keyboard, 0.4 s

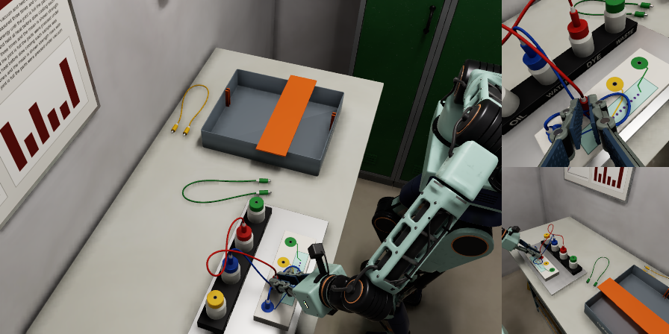R 70 1034 588, -48 70 52, 73 1 68, 11. Base. Camera 1105, 0 74 67, 100 0 0

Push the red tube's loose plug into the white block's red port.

> d3 f10 w2 q8 l1 x11
